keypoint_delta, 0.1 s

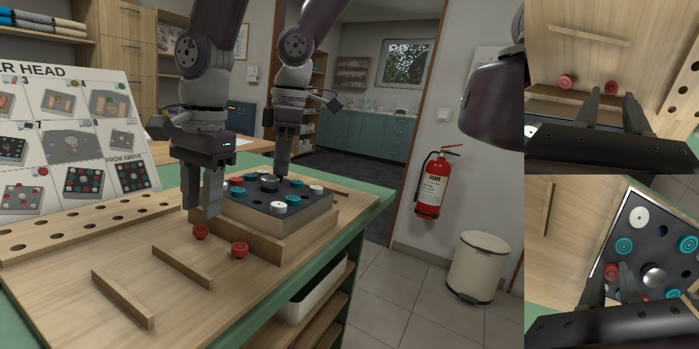R 51 152 579, -1 100 0, -2 0 -100, 24. L -81 190 441, 1 100 0, -80 1 59, 37. Base. Camera 262, 3 28 96, 100 -9 0

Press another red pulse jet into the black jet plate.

R500507500499500489500500512 L501522500
